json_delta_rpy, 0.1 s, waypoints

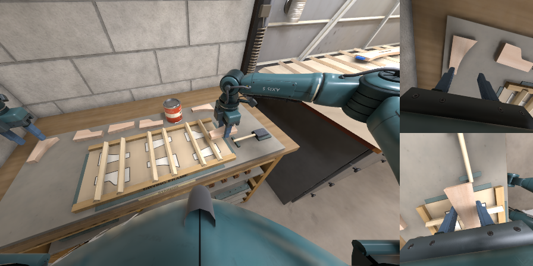R 501 -99 93, 1 0 -100, -95 -31 -1, 43. L 443 638 106, 0 0 -100, 34 -94 0, 54. Base. Head 0 46. Camera 110 0 483, 69 0 -72, 0 -100 0

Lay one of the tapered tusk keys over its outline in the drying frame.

{"right": {"position": {"x": -40.0, "y": 40.0, "z": 0.0}, "rotation": {"roll": 0.0, "pitch": 0.4, "yaw": -3.1}, "grip": 0.30}, "left": {"position": {"x": -5.0, "y": 30.0, "z": -10.0}, "rotation": {"roll": -0.7, "pitch": -0.4, "yaw": 0.4}, "grip": 0.50}, "base": {"forward": -0.2, "left": 0.4, "turn_left": 0.0}, "head": {"pan": 0.1, "tilt": -0.1}}
